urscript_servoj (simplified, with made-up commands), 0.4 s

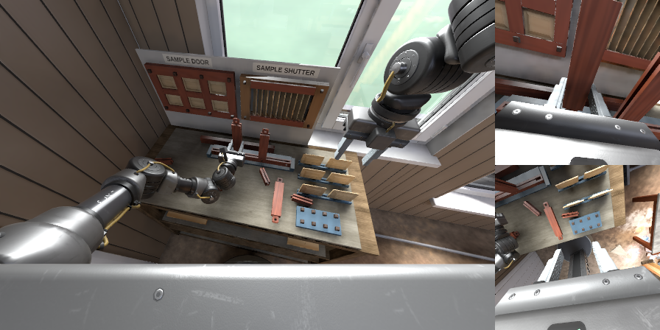R joints 138 40 -116 137 -68 29 21, 377 -260 388, 0 0 -100, -28 -96 0, 56. L joints 57 11 -124 74 65 -48 -118, 665 48 129, 97 -21 -7, -22 -98 -1, 39. Torso joints 762. Base. Head 0 54. Camera 123 0 708, 58 0 -81, 0 -100 0
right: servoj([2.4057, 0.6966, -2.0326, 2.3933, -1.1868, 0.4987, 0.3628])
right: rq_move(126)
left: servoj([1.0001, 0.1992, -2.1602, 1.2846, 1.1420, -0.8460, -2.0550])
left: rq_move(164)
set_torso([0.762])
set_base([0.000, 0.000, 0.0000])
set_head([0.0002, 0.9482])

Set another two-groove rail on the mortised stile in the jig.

left: servoj([0.9561, 0.1902, -2.1265, 1.2279, 1.1314, -0.7969, -2.0537])
left: rq_move(255)
set_head([0.0013, 0.9482])
